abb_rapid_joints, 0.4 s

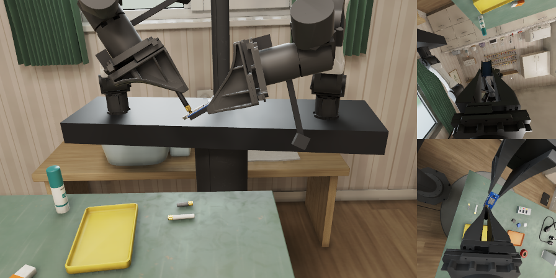R joints 24 28 64 68 65 93, 438 -6 247, 11 52 -85, 88 34 32, 7. L joints 14 14 107 6 23 -44, 451 52 214, 8 -97 -23, 99 4 16, 25. Camera 1003 135 410, -90 -16 -41, -16 99 -4
T_ROB_R: MoveAbsJ [24.3,28.2,64.1,67.8,64.7,93.2], vmax, fine, tool0;
T_ROB_R: g_MoveTo 7.2;
T_ROB_L: MoveAbsJ [14.2,13.9,107.4,5.8,22.9,-44.2], vmax, fine, tool0;
T_ROB_L: g_MoveTo 24.6;

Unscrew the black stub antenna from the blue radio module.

T_ROB_R: MoveAbsJ [25.6,38.4,44.6,76.8,65.6,48.0], vmax, fine, tool0;
T_ROB_R: g_MoveTo 4.8;
T_ROB_L: MoveAbsJ [13.8,13.9,107.4,5.0,23.4,-44.2], vmax, fine, tool0;
T_ROB_L: g_MoveTo 22.6;
